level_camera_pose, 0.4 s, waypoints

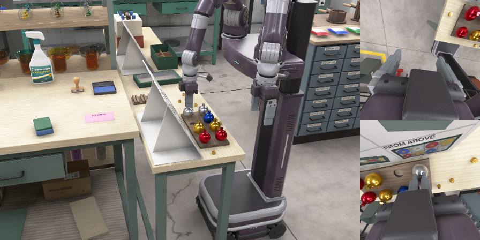R 58 771 1509, 0 100 0, -26 0 96, 11. L 299 616 1144, 0 100 0, -27 0 96, 94. Base. Camera 841, 1 49 87, 100 -2 0
R515693627500600500474500596011 L575654536500600500473500596094 B500500500

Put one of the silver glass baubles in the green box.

R513687632500600500474500596008
